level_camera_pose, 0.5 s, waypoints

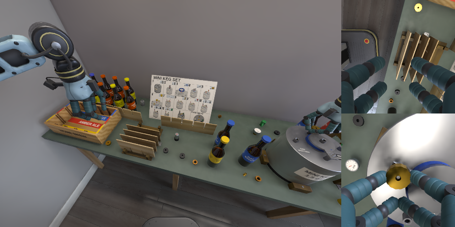R 617 418 322, -1 100 0, 25 0 -97, 22, tips 18 -19 131, 19 20 131, -19 6 127, -19 -6 127. L -264 298 304, 0 100 0, 0 0 100, 30, tips 18 23 131, 19 -23 131, -19 -23 131, -19 23 131. Base. Head 0 45. Camera 1370, 0 71 71, 100 0 0
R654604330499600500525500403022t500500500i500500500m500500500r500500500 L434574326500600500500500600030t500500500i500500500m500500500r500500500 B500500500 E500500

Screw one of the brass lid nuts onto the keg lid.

R654604334500600500457500410008t500510497i500484494m500495497r500505497 L434575326500600500500500600031r500501500
